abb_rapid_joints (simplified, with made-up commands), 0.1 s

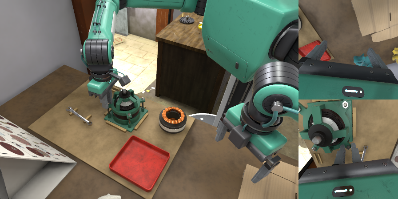R joints 97 18 -99 84 97 -84 115, 633 -32 916, 0 -1 -100, 77 64 0, 17. L joints 98 75 -82 124 101 -102 50, 441 369 1014, 0 0 -100, 0 100 0, 110. Torso joints 566. Base. Camera 754 502 1446, -35 -63 -69, -89 46 2
T_ROB_R: MoveAbsJ [96.6,18.2,-99.5,83.8,96.8,-83.5,114.9], v10, fine, tool0;
T_ROB_R: g_MoveTo 17.3;
T_ROB_L: MoveAbsJ [98.2,75.2,-82.3,124.0,100.5,-101.7,49.9], v10, fine, tool0;
T_ROB_L: g_MoveTo 110.0;
Set_torso [566.3];
Set_base [0.0,0.0,0.0];

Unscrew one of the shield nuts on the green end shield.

T_ROB_R: MoveAbsJ [97.3,18.0,-100.6,83.5,97.8,-82.8,131.1], v50, fine, tool0;
T_ROB_R: g_MoveTo 8.2;
Set_base [0.1,0.0,0.0];
